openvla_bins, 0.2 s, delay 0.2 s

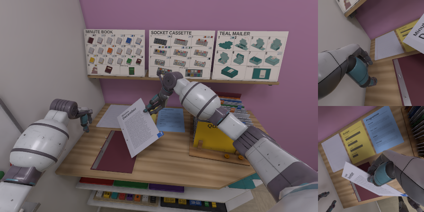R -72 28 851, -81 58 9, 39 41 83, 0, tips 21 50 153, 33 67 154, 9 68 154. L -430 117 860, -1 80 61, 25 59 -77, 52, tips 21 -22 153, 30 -94 154, 6 -95 154. Base. Head -26 34. Camera 735, 0 -83 -56

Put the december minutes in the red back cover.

119 150 132 108 132 164 0 128 128 128 128 128 128 128 128 128 128 128 128 128 128 128 111 128 128 128 128 128 128 128 128 128 128 128 128 128 128
